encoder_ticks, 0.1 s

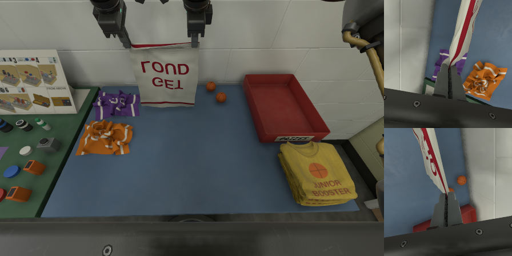R joints 124 -8 -117 59 -71 27 67, 660 -9 1171, 34 1 -94, 94 3 34, 3. L joints 126 20 -117 81 -72 18 -119, 654 214 1172, 34 1 -94, -94 -2 -34, 3. Torso joints 744. Base. Head 0 54. Camera 123 0 1429, 58 0 -81, 0 -100 0
3454,1958,717,2717,1240,2350,2805,3,3485,2277,718,2969,1228,2256,699,3,744,0,0,2048,2047,2667

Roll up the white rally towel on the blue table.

3454,1958,717,2718,1239,2349,2805,2,3485,2277,718,2970,1228,2255,699,5,744,0,0,2048,2046,2667
